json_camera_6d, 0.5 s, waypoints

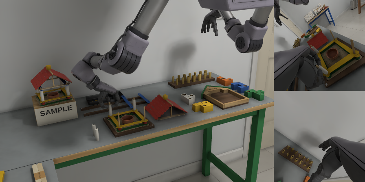R 408 -329 1606, 5 93 37, -39 -33 86, 96, tips 15 -12 123, 26 105 124, 5 106 125, -16 106 122, -40 102 103. L -121 79 1331, 8 93 37, -92 21 -33, 2, tips 16 -32 108, 22 -55 110, 5 -44 69, -11 -41 62, -27 -38 56. Base. Camera 628, -5 -93 -37
{"right": {"position": [0.408, -0.329, 1.606], "rotation": [-0.922, 0.184, -0.342, -0.385, -0.326, 0.863], "gripper": 0.096, "thumb": [0.015, -0.012, 0.123], "index": [0.026, 0.105, 0.124], "middle": [0.005, 0.106, 0.125], "ring": [-0.016, 0.106, 0.122], "little": [-0.040, 0.102, 0.103]}, "left": {"position": [-0.121, 0.079, 1.331], "rotation": [0.381, 0.315, -0.869, -0.921, 0.209, -0.328], "gripper": 0.002, "thumb": [0.016, -0.032, 0.108], "index": [0.022, -0.055, 0.110], "middle": [0.005, -0.044, 0.069], "ring": [-0.011, -0.041, 0.062], "little": [-0.027, -0.038, 0.056]}, "base": [0.000, 0.000, 0.000]}

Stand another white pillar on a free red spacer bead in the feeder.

{"right": {"position": [0.408, -0.329, 1.606], "rotation": [-0.922, 0.184, -0.342, -0.385, -0.326, 0.863], "gripper": 0.096, "thumb": [0.015, -0.012, 0.123], "index": [0.026, 0.105, 0.124], "middle": [0.005, 0.106, 0.125], "ring": [-0.016, 0.106, 0.122], "little": [-0.040, 0.102, 0.103]}, "left": {"position": [-0.121, 0.078, 1.331], "rotation": [0.381, 0.315, -0.869, -0.921, 0.208, -0.329], "gripper": 0.005, "thumb": [0.016, -0.031, 0.108], "index": [0.022, -0.056, 0.110], "middle": [0.005, -0.044, 0.070], "ring": [-0.011, -0.041, 0.063], "little": [-0.027, -0.038, 0.056]}, "base": [0.000, 0.000, 0.000]}
